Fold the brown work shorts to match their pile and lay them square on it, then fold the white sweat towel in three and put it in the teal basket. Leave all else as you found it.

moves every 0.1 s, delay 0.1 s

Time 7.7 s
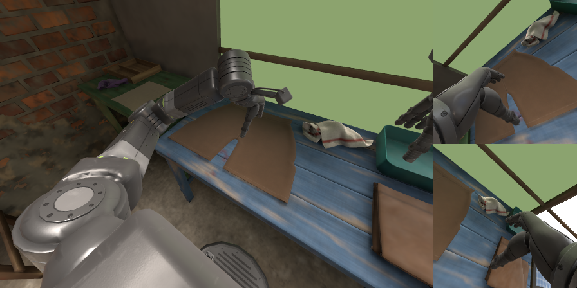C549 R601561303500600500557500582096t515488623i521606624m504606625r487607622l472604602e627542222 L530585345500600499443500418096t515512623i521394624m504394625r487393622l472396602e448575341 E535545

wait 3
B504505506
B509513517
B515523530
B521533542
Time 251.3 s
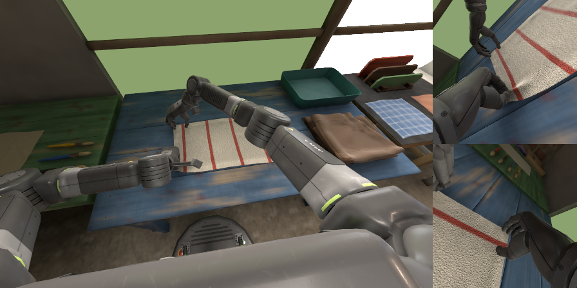C556 R462635364499600500401499489039t515520625i521574625m504574625r487574621l472577609e539578314 L467636313500600500514500401000t516454621i517439625m504445624r488447622l472445609e393589272 E492552

R501502499
R501502499
R501502499
R501502500
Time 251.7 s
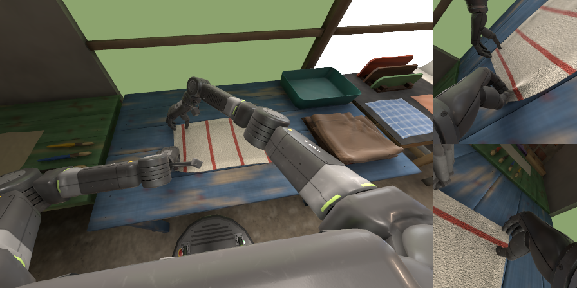C556 R462637364499600500401499489039t515520625i521574625m504574625r487574621l472577609e538579314 L467636313500600500514500401000t516454621i517439625m504445624r488447622l472445609e393589272 E492552

R501503500
hold
hold
hold
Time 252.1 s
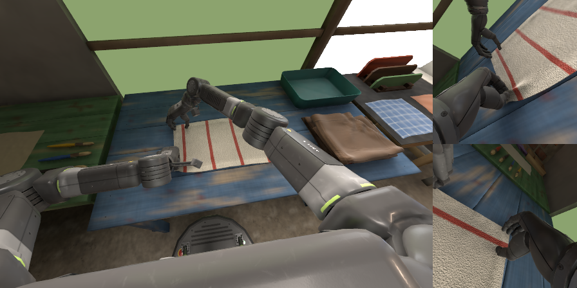C556 R462637365499600500401499489040t515519625i521574625m504574625r487574621l472577609e537579314 L467636313500600500514500401000t516454621i517439625m504445624r488447622l472445609e393589272 E492552

hold
Rt500500499m501500500
Ri500501501
hold
Rt499501500
hold
Ri500499500m500499501r500498500l500498500
R502502499t500504500i500496499m499499500r500494500l500494500
R503502499t501515498i500490498m500496499r500493500l500493500
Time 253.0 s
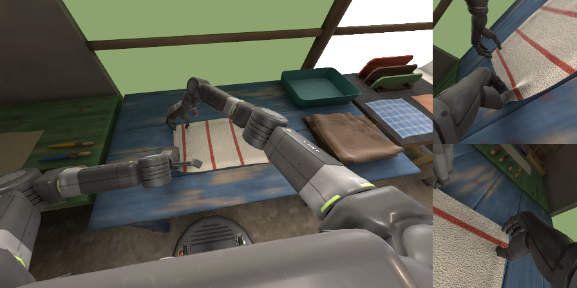C556 R462637365499600500401499489039t515519624i521573626m505573625r488573621l472575609e537579314 L467636313500600500514500401000t516454621i517439625m504445624r488447622l472445609e393589272 E492552

Rt502528493i499484496m500493498
R504502499t504536486i499480494m500490497r500497500l500497500
Rt503526490i499485496m500491498r500496500l500496500
R503501500t501512496r500495500l500494500
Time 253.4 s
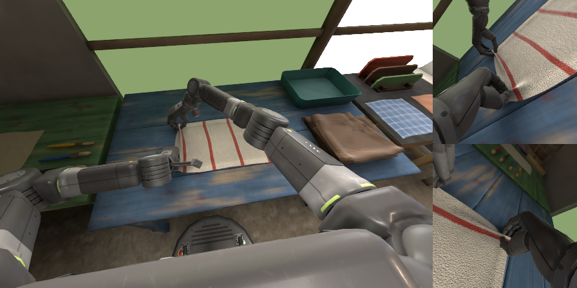C556 R463638364499600500401499489003t517544618i520560623m504564623r488567621l472569609e538579314 L467636313500600500514500401000t516454621i517439625m504445624r488447622l472445609e393589272 E492552

R503501500t501507498i500490498m500497500r500494500l501494500
R504502500t500504499i500491498m500497501r500495500l501495500
Rt500501501i500492499r500495500l500496500
R504503499t500500501i500493499l500496500
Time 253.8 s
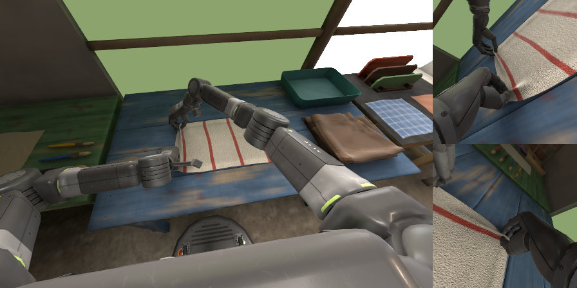C556 R463637365498600500401498489002t517543620i520560624m504561624r487559622l473561609e539580314 L467636313500600500514500401000t516454621i517439625m504445624r488447622l472445609e393589272 E492552

R505503499t500500501r500497500
Rt500502500i500493498m500498500r500497500l500497500
R505503500i500493498m500498500
Rt500506498i500491498m500497500
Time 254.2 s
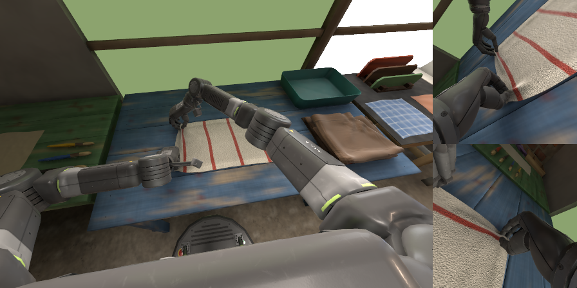C556 R463637365498600500401498489002t517542621i521559625m504560624r487556622l472558609e539580314 L467636313500600500514500401000t516454621i517439625m504445624r488447622l472445609e393589272 E492552

R505503500t501515493i499486495m500494498r500499500l500499500
R505503500t502519491i499483494m500493498r500499500l500499500
R505503500t502524488i499481492m500492497r500498500l500498500
R505503500t503527486i499479491m501491496
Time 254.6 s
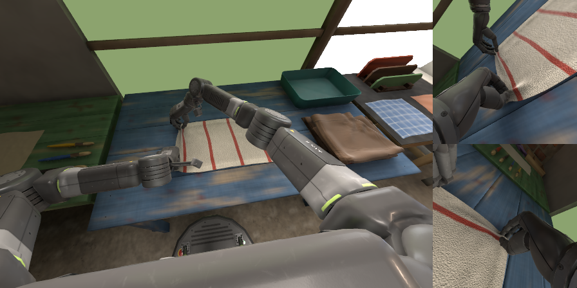C556 R464637365498600500401498489000t517542621i521558625m504558624r487554622l472556609e540580314 L467636313500600500514500401000t516454621i517439625m504445624r488447622l472445609e393589272 E492552

R505503500t504529484i499477490m501490496r500498500l500498500
R505503499t503529483
Rt502530483i495476490m500489496r500498500l500498500
Rt503530482i497476489
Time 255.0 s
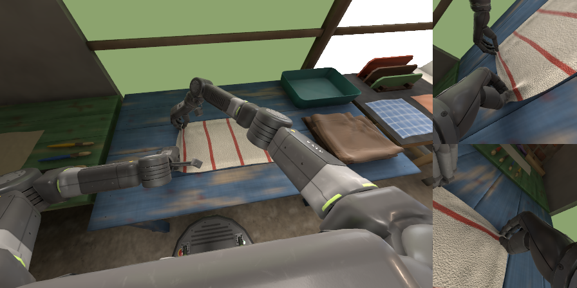C556 R465637365498600500401498489000t518543621i522557626m504557624r487552622l472554609e541580315 L467636313500600500514500401000t516454621i517439625m504445624r488447622l472445609e393589272 E492552

Rt503531482i497475489m501489495r500498500
R503503499t503532482m501488495l501498500
hold
Rt503533481i497475488r500499500
R503503500i497474488r500499500l500499500
hold
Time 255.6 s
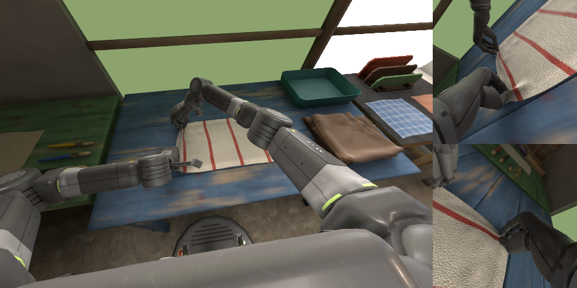C556 R465637365498600500401498489000t517543622i521557626m503556625r487549622l473551609e541580315 L467636313500600500514500401000t516454621i517439625m504445624r488447622l472445609e393589272 E492552

Rm502488494r500499500
Rt504534480
hold
Rm500487494
hold
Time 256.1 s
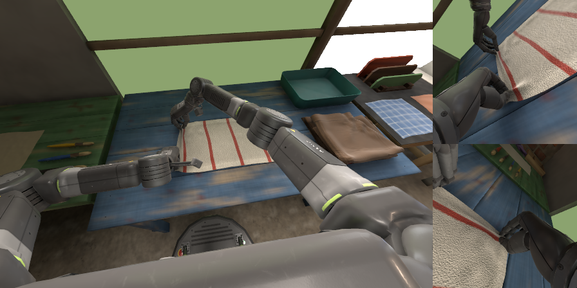C556 R465637365498600500401498489000t517543622i521556626m505556625r487548622l473550609e541580315 L467636313500600500514500401000t516454621i517439625m504445624r488447622l472445609e393589272 E492552

R503501499 L501497499e500502497
R503495500501500500500i498473488l500499500e498500495 L501492499e502506490
R503487500r500499500e494494492 L501484499e504506484
R501478499t504535480i498473487e490485490 L501477499501500500500e506501482
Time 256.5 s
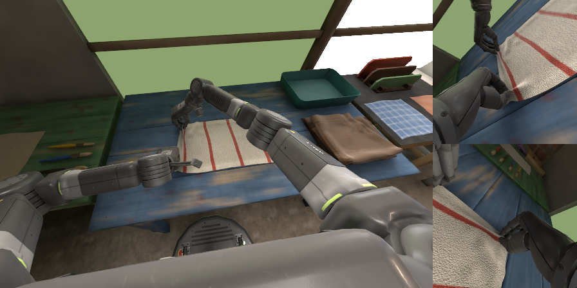C556 R465637365498600500401498489000t517542623i521556627m503555625r487548622l472550609e541581314 L467635314500600500514500401000t516454621i517439625m504445624r488447622l472445609e393591271 E492552

R501470499m502487494l500499500e489478491 L501472499e507496483
R501472498t504536479i498473487r500499500e489476492 L501473499e507493486
R501474499e490475493 L501475500e507491488
R501479499e490474493 L501479500e506489489
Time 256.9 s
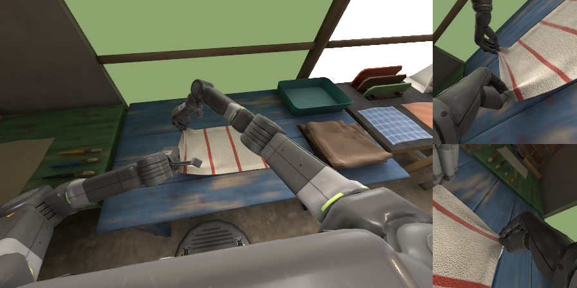C554 R464636369498600500401498489000t517542623i521556627m503555626r487547622l472549609e535582314 L466634318500600501514501401000t516454621i517439625m504445624r488447622l472445609e396600268 E492552

R501478500e490474494 L501478499e506488490
R501479499e491474495 L501479499e505488490
R501478499e491474495 L501479499e505488491
R501479499e492474496 L501479499e506488491
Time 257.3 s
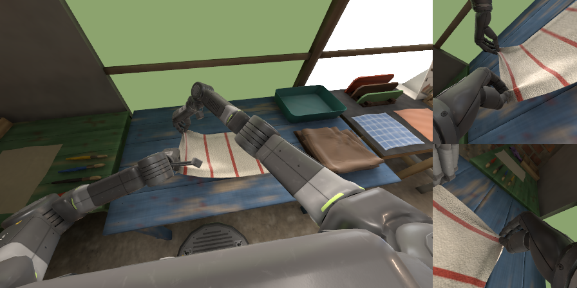C553 R464637372499600500401499489000t517542623i521556627m503555626r487547622l472549609e532583315 L466635320500600501514501401000t516454621i517439625m504445624r488447622l472445609e397605267 E492552

R501479499e492474496 L501479499e506489491
R501479499e492474497 L501479499e507490490
R501479499e492474497 L501479499e509491489
R501480499e492473497 L501481499e510493488
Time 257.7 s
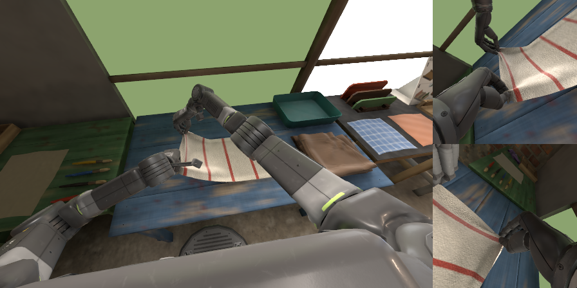C552 R464638373498600500401498489000t517542623i521556627m503555626r487547622l472549609e529581315 L466636321500600501514501401000t516454621i517439625m504445624r488447622l472445609e400609265 E492552

R502486499e491474498 L501486499e511496486
R501493498 L501493499499500500500e510503488
Le507505494
hold
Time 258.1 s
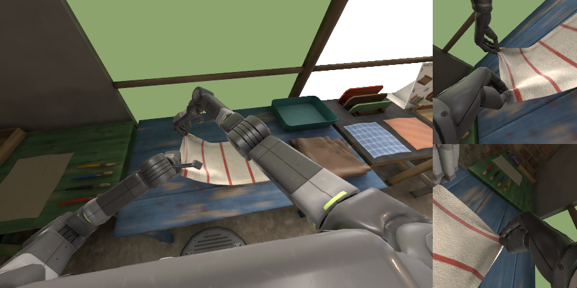C552 R464640373498600500401499489000t517542623i521556627m503555626r487547622l472549609e526579314 L466638322500600500514500401000t516454621i517439625m504445624r488447622l472445609e404614260 E492552

R502497500
hold
hold
hold
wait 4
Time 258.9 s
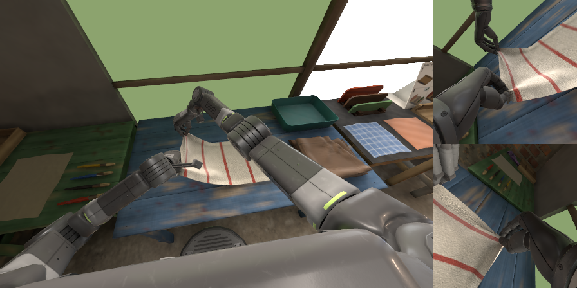C552 R464640373499600500401499489000t517542623i521556627m503555626r487547622l472549609e527579314 L466638322500600500514500401000t516454621i517439625m504445624r488447622l472445609e404615260 E492552

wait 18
R503495500500503500500 L501495500501502500500
R505491501500505500500 L501491501501504500500
R507490501500505500500 L501489502501506500500
R507489501500505500500 L501489503501506501500
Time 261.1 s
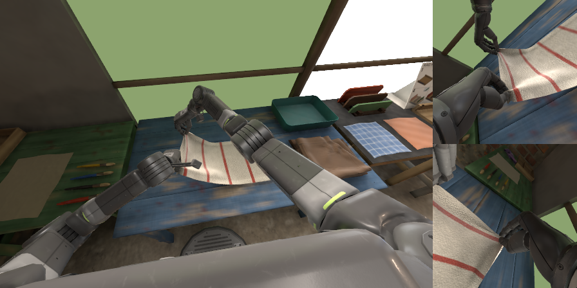C552 R465638374499600500400499493000t517542623i521556627m503555626r487547622l472549609e529582314 L466636322500600501510501401000t516454621i517439625m504445624r488447622l472445609e404614260 E492552

R507489502500505500500e513505503 L501488503501506501500
R508488502500505499500e514503504 L501488503501506500500
R508488502500506499500e513502504 L501487504501506500500
R508488502500506500500e513502503 L501486505501506500500
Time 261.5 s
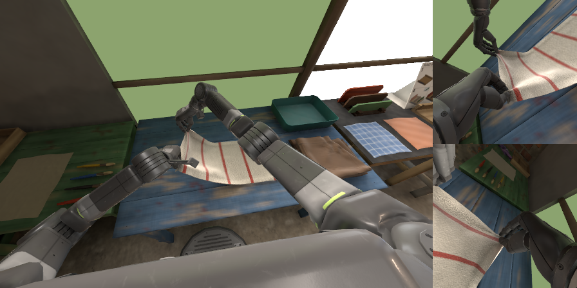C552 R468633375500600500400500501000t517542623i521556627m503555626r487547622l472549609e536586315 L466631324500600502501502400000t516454621i517439625m504445624r488447622l472445609e402611262 E492552

R509487502500506500500e515500504 L501486505501506501500
R510487503500506500500e515499505 L500486506501507501500
R510485504500507500500e514499505 L500484507501507501500
R510484504499507500500 L500483507501508500500
